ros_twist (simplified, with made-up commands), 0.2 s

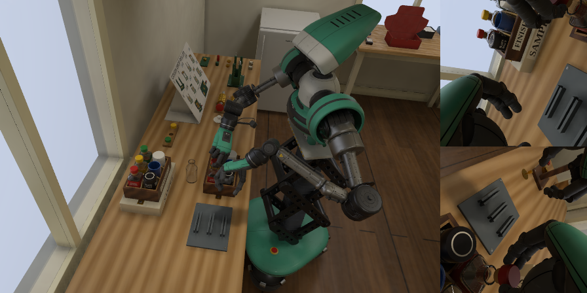R 444 154 158, 39 -5 -92, 6 100 -3, 23, tips 14 27 124, 23 64 125, 6 66 125, -10 43 56, -22 42 51. L 421 338 193, 23 41 -88, -87 50 0, 38, tips 15 -20 124, 23 -73 125, 6 -73 125, -10 -40 66, -22 -39 59. Base. Camera 577 1094 1061, -11 -75 -66, -99 11 5

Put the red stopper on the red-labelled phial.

right_twist: {linear: {x: -0.002, y: -0.001, z: -0.009}, angular: {x: 0.01, y: 0.01, z: 0.00}}
right_gripper: {position: 0.009}
right_thumb: {thumb_x: 0.000, thumb_y: 0.000, thumb_z: 0.000}
right_index: {index_x: 0.000, index_y: 0.000, index_z: 0.000}
right_middle: {middle_x: 0.000, middle_y: 0.000, middle_z: 0.000}
right_ring: {ring_x: 0.000, ring_y: 0.000, ring_z: 0.000}
right_little: {little_x: 0.000, little_y: 0.000, little_z: 0.000}
left_twist: {linear: {x: 0.000, y: 0.000, z: 0.000}, angular: {x: 0.00, y: 0.00, z: 0.00}}
left_gripper: {position: 0.038}
left_thumb: {thumb_x: 0.000, thumb_y: 0.000, thumb_z: 0.000}
left_index: {index_x: 0.000, index_y: 0.000, index_z: 0.000}
left_middle: {middle_x: 0.000, middle_y: 0.000, middle_z: 0.000}
left_ring: {ring_x: 0.000, ring_y: 0.000, ring_z: 0.000}
left_little: {little_x: 0.000, little_y: 0.000, little_z: 0.000}
cmd_vel: {linear: {x: 0.000, y: 0.000}, angular: {z: 0.00}}
